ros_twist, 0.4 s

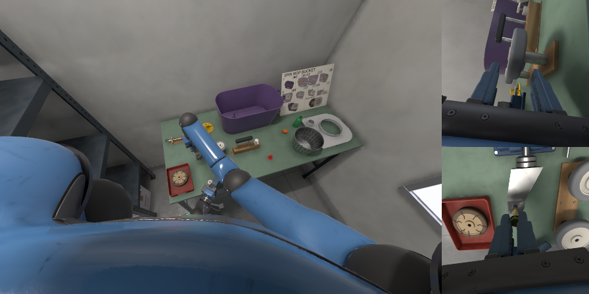R 468 231 165, 0 0 -100, 59 -81 0, 12. L 371 81 75, 96 -28 -1, -1 -1 -100, 47. Base. Camera 97 15 853, 51 11 -85, 21 -98 0

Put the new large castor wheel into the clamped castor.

right_twist: {linear: {x: 0.000, y: 0.000, z: 0.000}, angular: {x: 0.00, y: 0.00, z: 0.00}}
right_gripper: {position: 0.000}
left_twist: {linear: {x: 0.002, y: -0.004, z: -0.002}, angular: {x: 0.01, y: -0.01, z: -0.02}}
left_gripper: {position: 0.047}
cmd_vel: {linear: {x: 0.000, y: 0.000}, angular: {z: 0.000}}
